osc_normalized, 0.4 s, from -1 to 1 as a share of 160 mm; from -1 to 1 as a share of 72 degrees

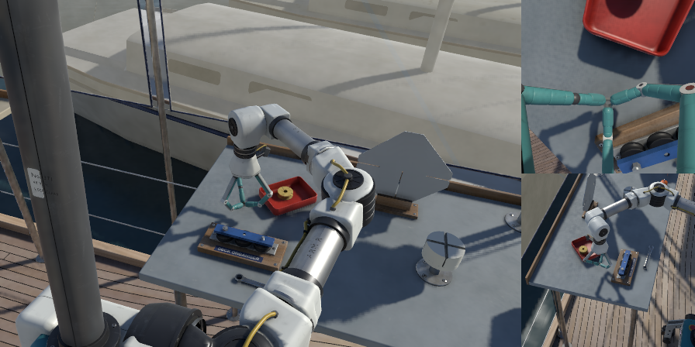R 660 -17 16, 0 0 -100, -85 -53 0, 9, tips 0 -11 166, 9 5 167, -10 5 167. Camera -216 -291 855, 77 20 -61, 28 -96 4

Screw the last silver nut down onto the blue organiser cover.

[-0.157, -0.121, 0.155, 0.004, -0.002, 0.603, 1.00, 0.000, 0.000, 0.000, 0.000, 0.000, 0.000, 0.000, 0.000, 0.000]
